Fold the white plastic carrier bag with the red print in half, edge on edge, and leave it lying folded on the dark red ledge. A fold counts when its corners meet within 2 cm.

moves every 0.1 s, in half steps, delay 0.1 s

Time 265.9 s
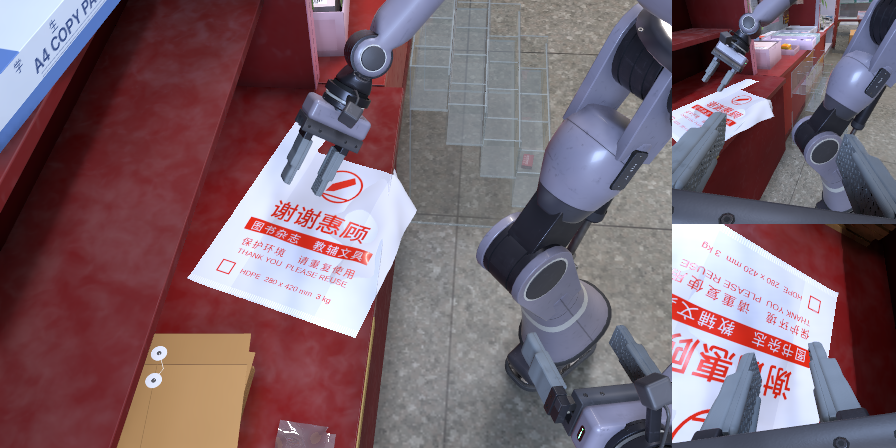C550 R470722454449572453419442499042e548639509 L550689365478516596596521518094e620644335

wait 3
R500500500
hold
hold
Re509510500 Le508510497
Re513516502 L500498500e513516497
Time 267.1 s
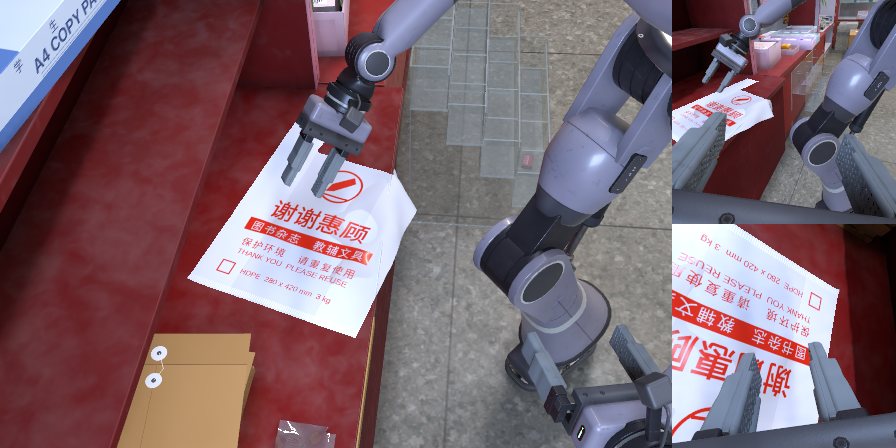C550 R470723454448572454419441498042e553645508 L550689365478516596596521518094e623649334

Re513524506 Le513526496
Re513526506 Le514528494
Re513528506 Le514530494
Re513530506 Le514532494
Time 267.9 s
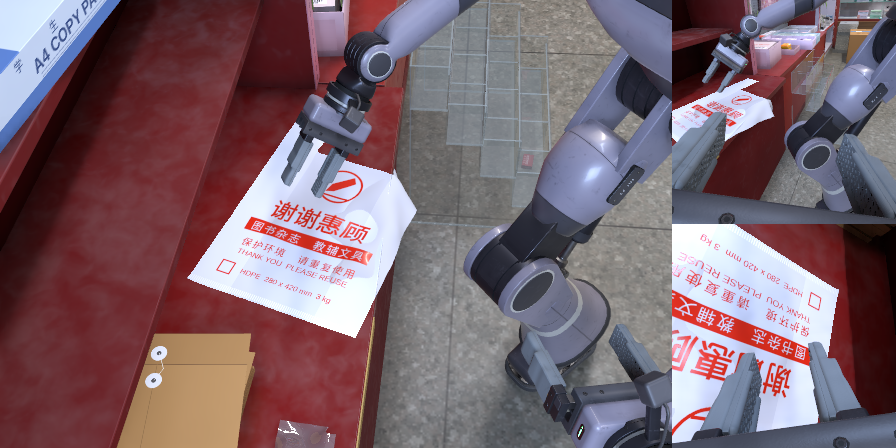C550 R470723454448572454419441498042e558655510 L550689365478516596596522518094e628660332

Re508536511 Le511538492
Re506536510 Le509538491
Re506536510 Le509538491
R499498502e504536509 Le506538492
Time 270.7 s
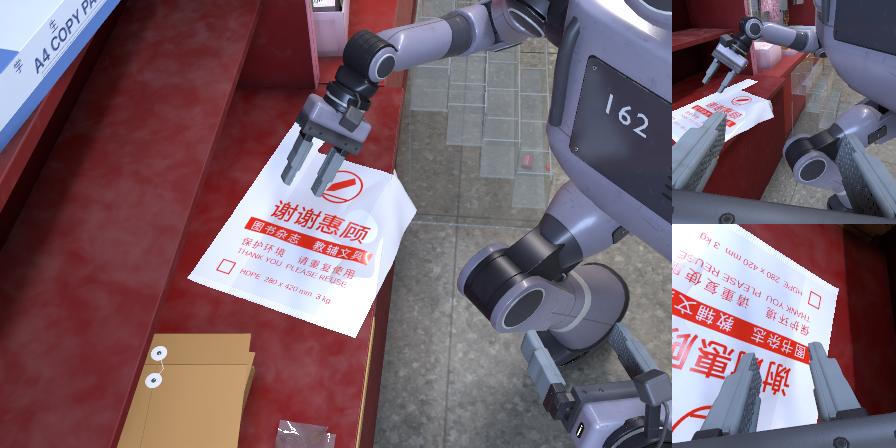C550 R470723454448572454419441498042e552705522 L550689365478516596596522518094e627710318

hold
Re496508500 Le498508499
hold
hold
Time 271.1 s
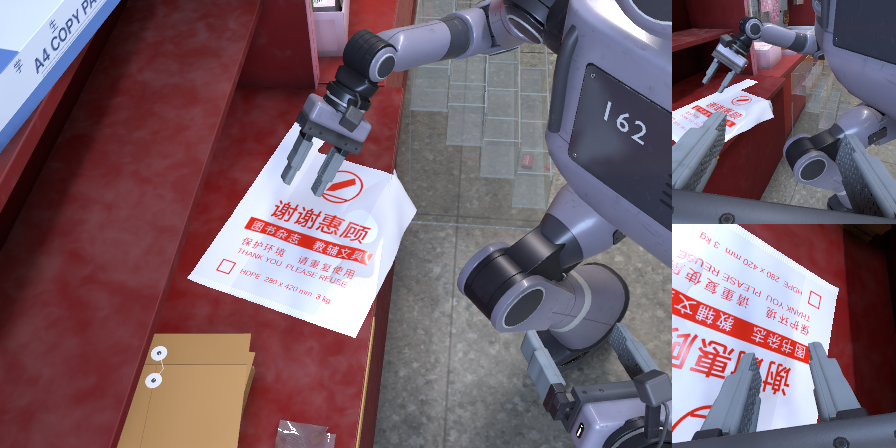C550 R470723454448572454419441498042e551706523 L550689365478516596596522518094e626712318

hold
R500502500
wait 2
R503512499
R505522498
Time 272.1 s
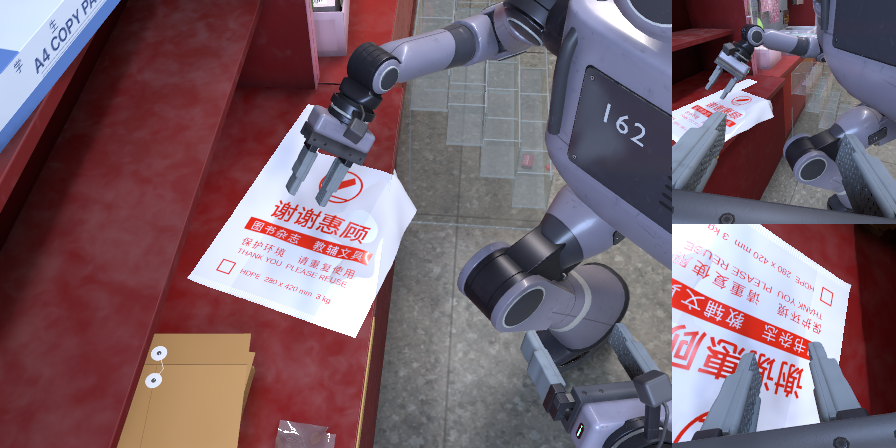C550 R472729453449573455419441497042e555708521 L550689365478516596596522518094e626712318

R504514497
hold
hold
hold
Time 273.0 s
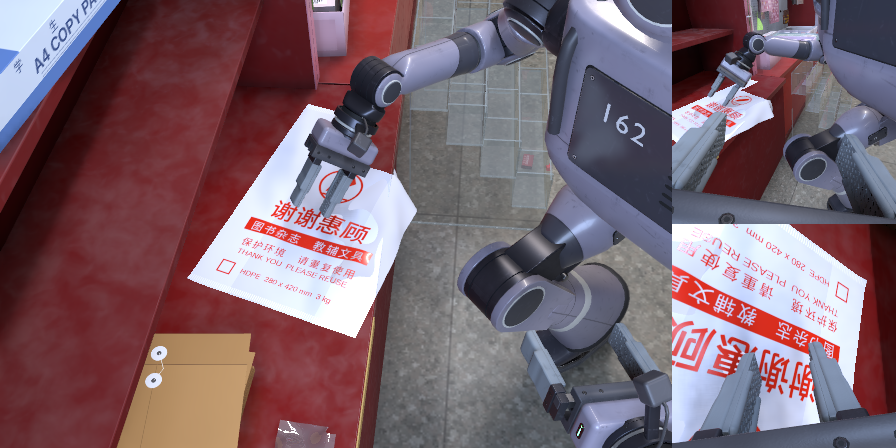C550 R472735453449573455419442497042e557709520 L550689365478516596596522518094e626712318

R499512502499500502500
R500512500
R500512500500500500500
R500512500
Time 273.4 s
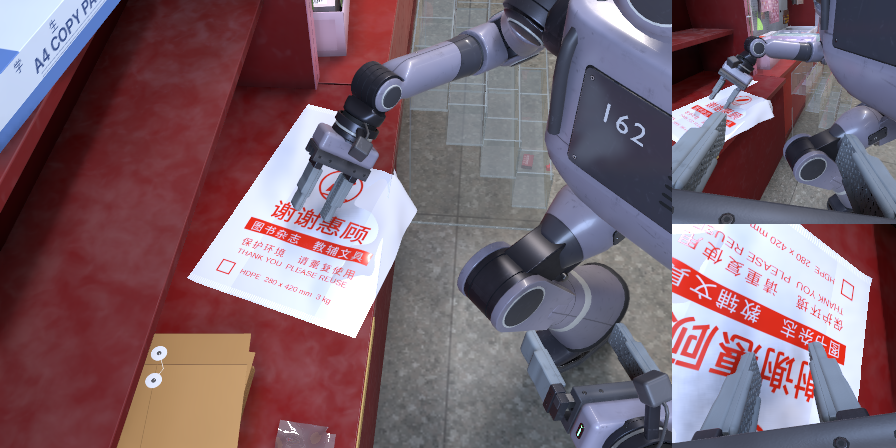C550 R472736453448572454419441497041e558709520 L550689365478516596596522518094e626712318

R500500500500500500500
hold
hold
hold
hold
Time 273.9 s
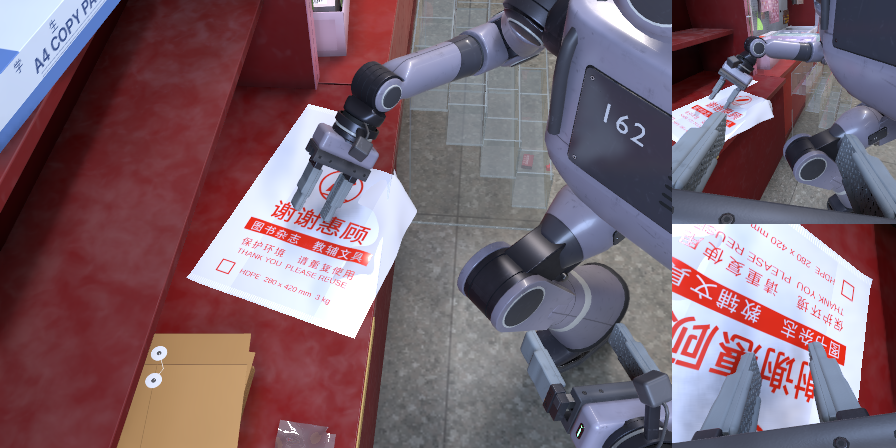C550 R472736453448572454419441497042e559709520 L550689365478516596596522518094e626712318

hold
R493502501
R482504500
R462504501
R445504502501500498500
R438504503
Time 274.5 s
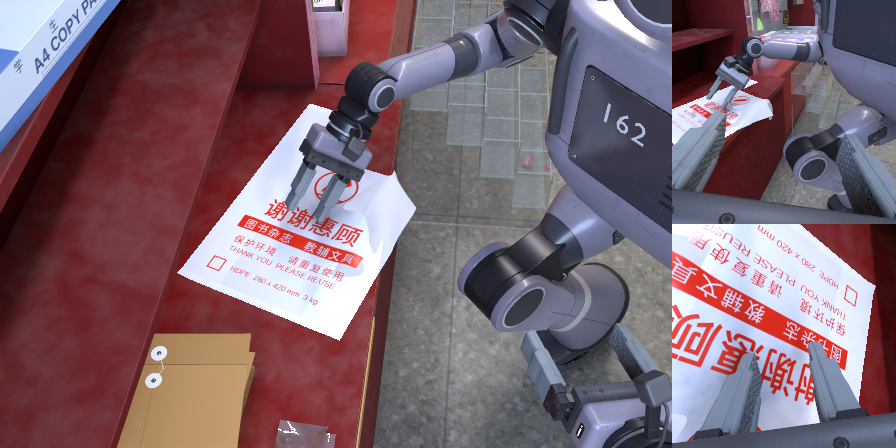C550 R469736453448572454420441497041e555710519 L550689365478516596596522518094e626711318

R437504500
R436504499
R434504498
R437504496
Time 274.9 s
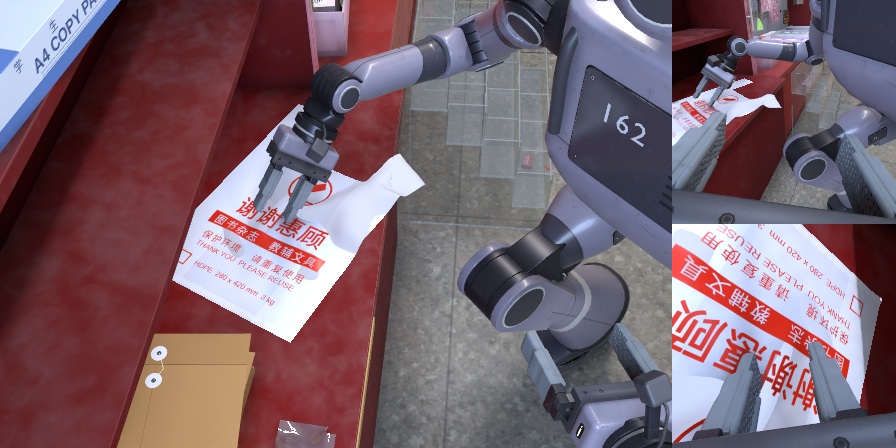C550 R456736453449573454419441497041e543710518 L550689365478516596596522518094e626712318

R445504495e450492488
R453504496
R465504498
R481504497
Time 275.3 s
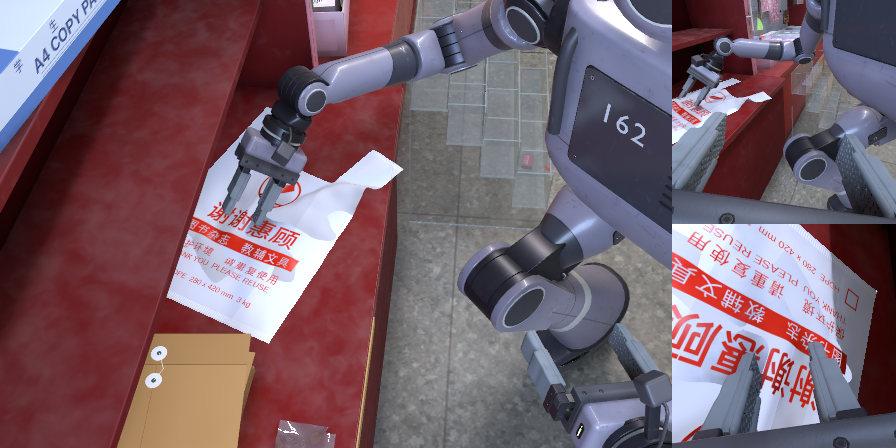C550 R443736453449573454419441497041e532708515 L550689365478516596596522518094e626712318

hold
hold
hold
hold
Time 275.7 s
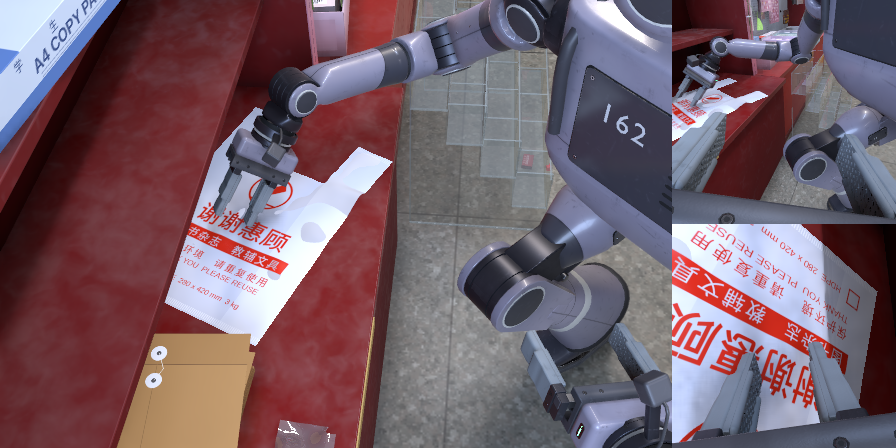C550 R442736452449573454419441497041e531708515 L550689365478516596596522518094e626712318

hold
hold
hold
hold
R500490500
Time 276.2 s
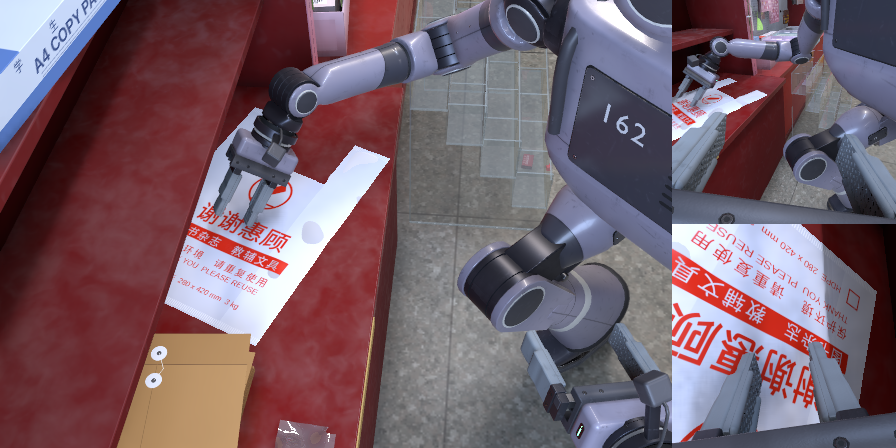C550 R442736452449573454419441497041e531708515 L550689365478516596596522518094e626712318

R501476494
R499472470
R498480445
R497492429
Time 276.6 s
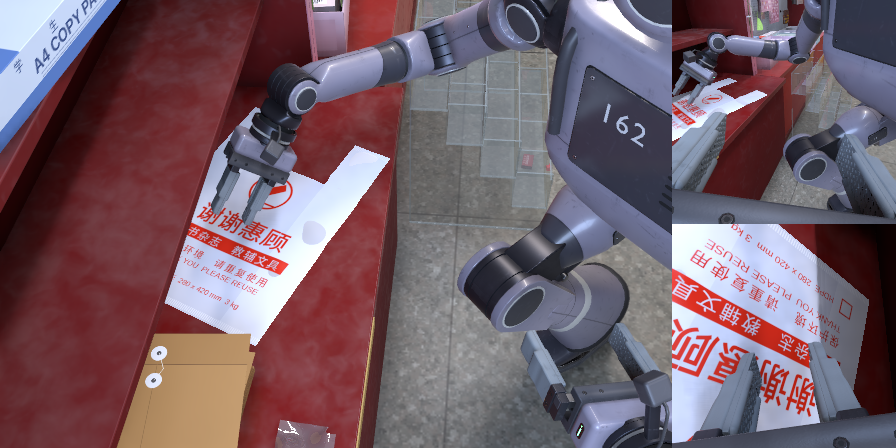C550 R442732449449573454419441497042e529708514 L550689365478516596596522518094e626712318

R497498425
R498510428
R499516435
R499522462
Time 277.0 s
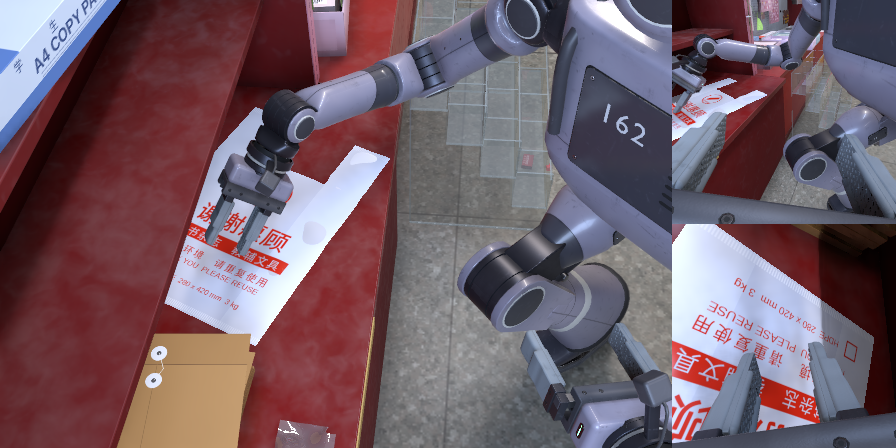C550 R441734432449573454419441497042e522712503 L550689365478516596596522518094e626712318

R501520485
R501518498
R500514500
hold
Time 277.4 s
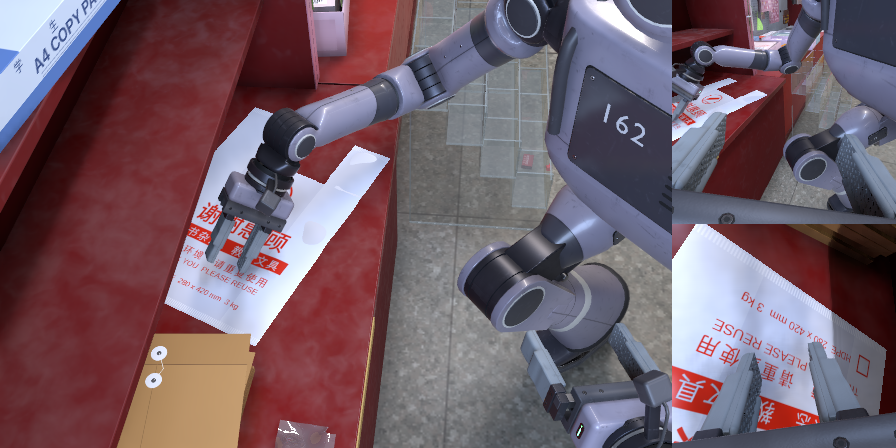C550 R441737430449572454419441498041e522713501 L550689365478516596596522518094e626712318

R504508502
R510508498
R521508495e508500506
R541508485
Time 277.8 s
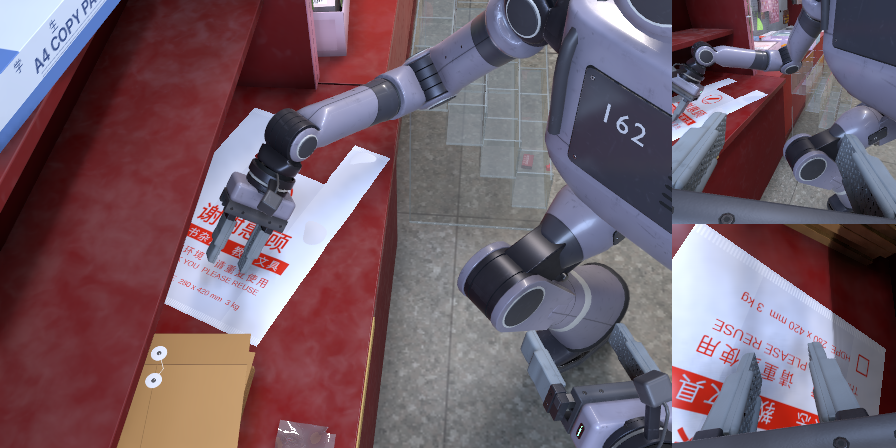C550 R443737430448572454419441498041e523713502 L550689365478516596596522518094e626712318

R560508478
R569508474
R571508475
R571508475
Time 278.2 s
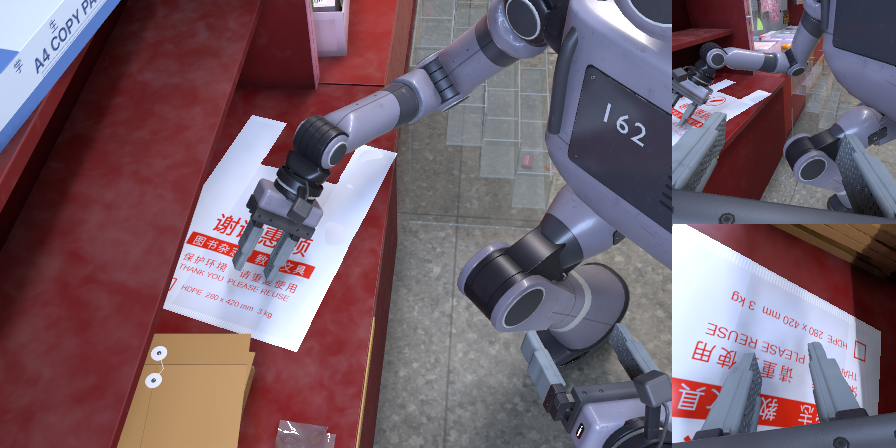C550 R453737425448572454420441498041e528716502 L550689365478516596596522518094e627711318

R569508474
R567508473
R563508476e529512496
R552508481
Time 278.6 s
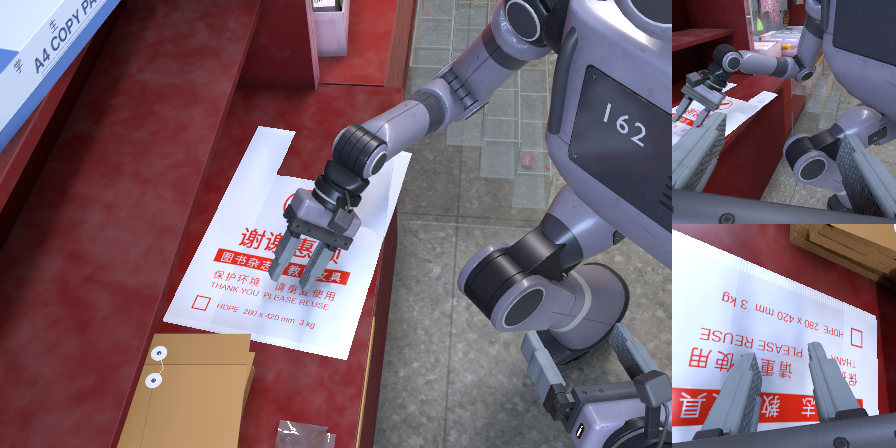C550 R468737419448572454420441498041e536720500 L550689365478516596596522518094e626711318

R538506487
R523506494
hold
hold
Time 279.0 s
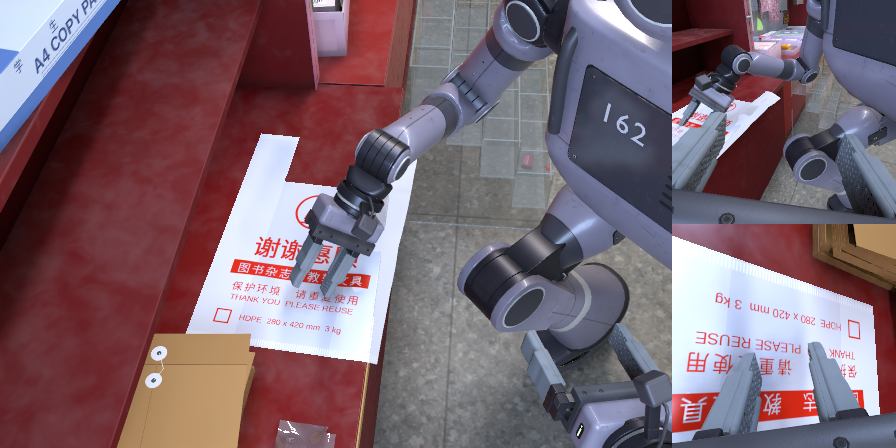C550 R473737417448572454419441498041e539721500 L550689365478516596596522518094e627711318

hold
hold
hold
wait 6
R501490503
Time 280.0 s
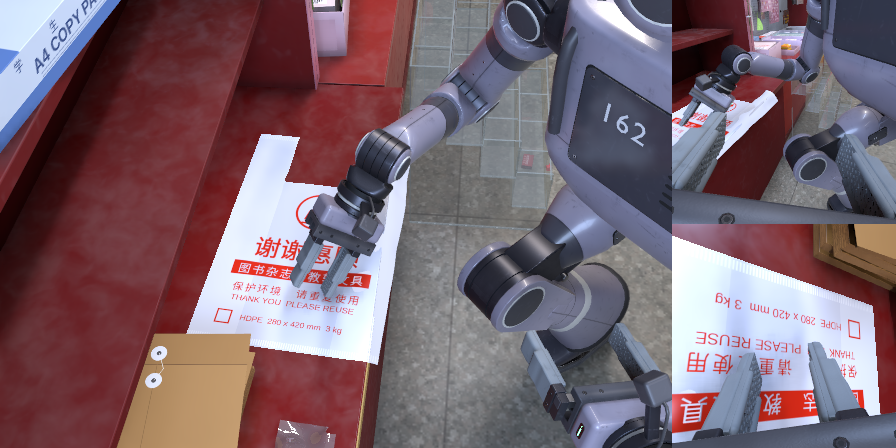C550 R473737417448572454419441498041e539721500 L550689365478516596596522518094e627711318

R498474508
R486472533499500502500
R474484561496500503500
R468494578496500503500
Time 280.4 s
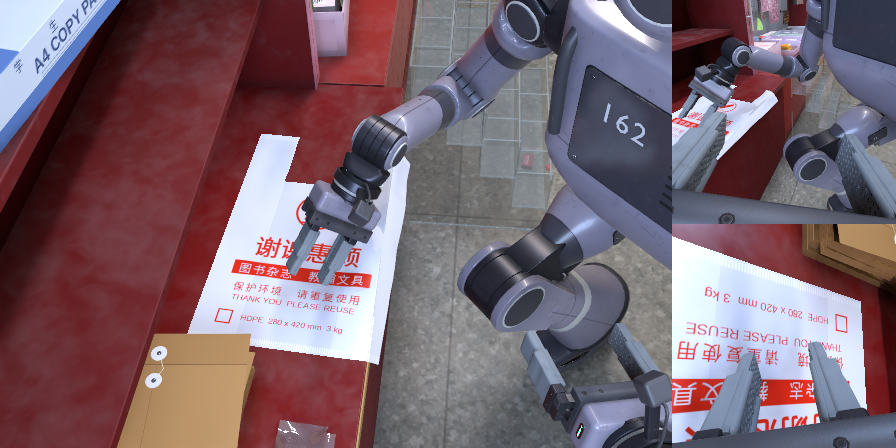C550 R472733422448572454419441498042e537720501 L550689365478516596596522518094e626711318

R466498581496500503500e519460565
R466500581496500503500e521460562
R466500581496502503500e522462554
R466500581495502502500e525466544
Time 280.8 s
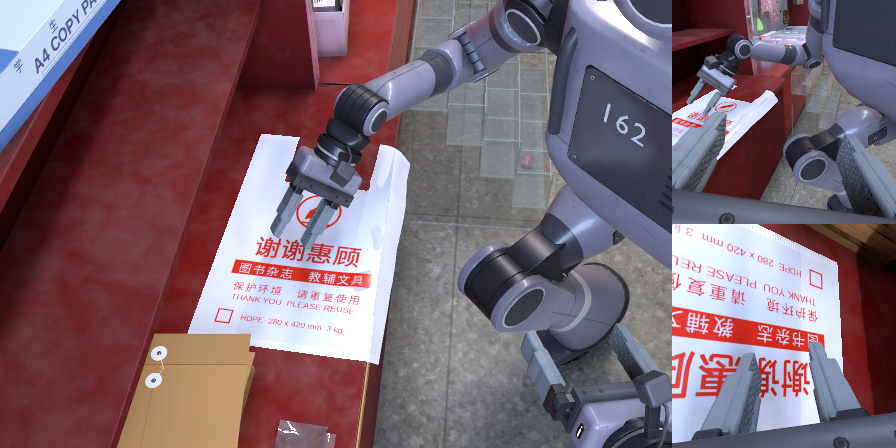C550 R465732439447570452421439499042e542712515 L550689365478516596596522518094e627712318

R466500581
R466502581496500503500
R467502580496500503500
R467506580496502503500
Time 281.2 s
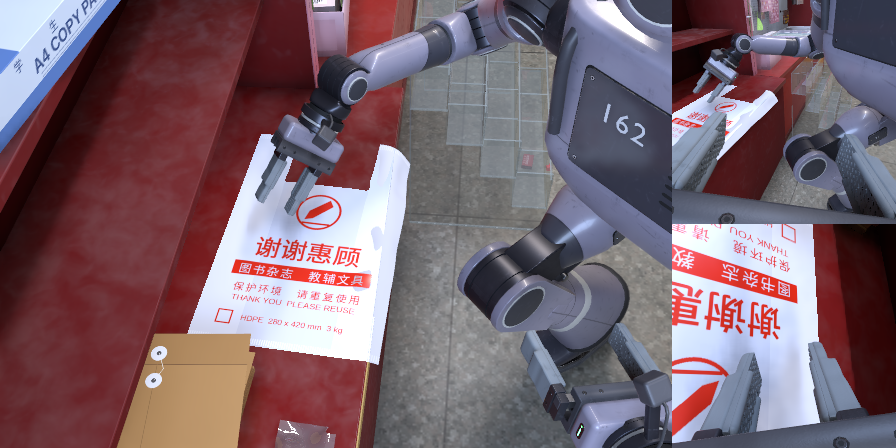C550 R457732458446567449421438502042e547704524 L550689365478516596596522518094e626712318

R469512572496502503500
R479520546
R493524519
R499520502
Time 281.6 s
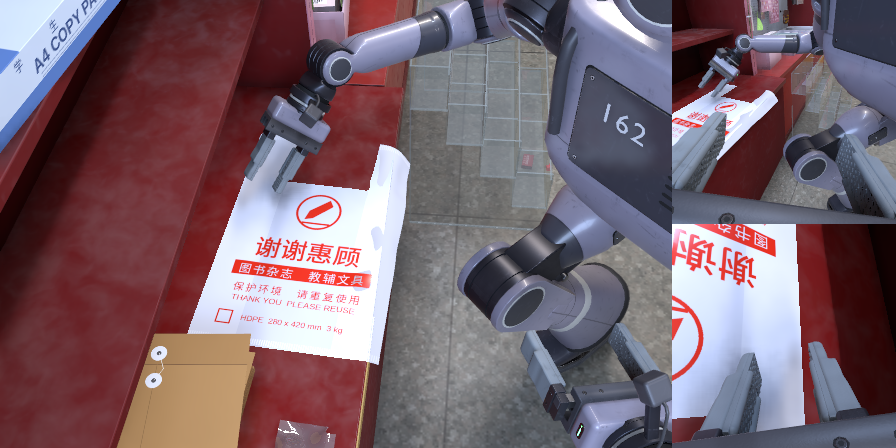C550 R453735468445566448422437503042e549702526 L550689365478516596596522518094e626712318

R500516500
hold
hold
R499512497
R496512496
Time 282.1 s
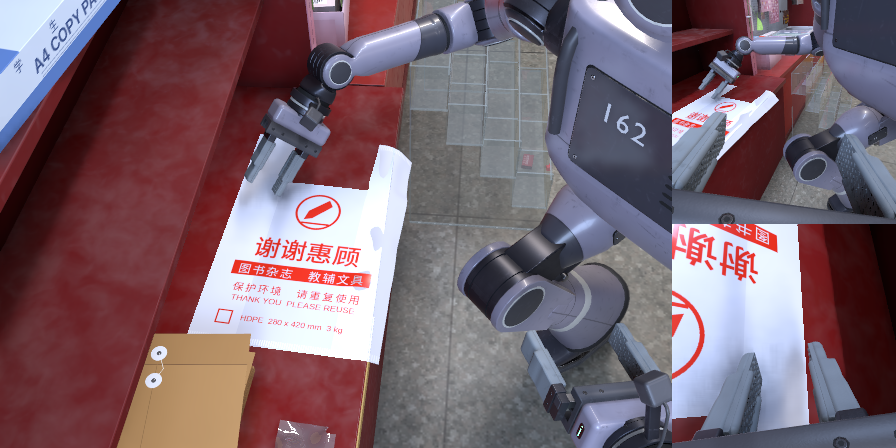C550 R453736468444565448423437504041e549703525 L550689365478516596596522518094e626711318

R491512491e485498499
R488512487
R488512487
R490512488
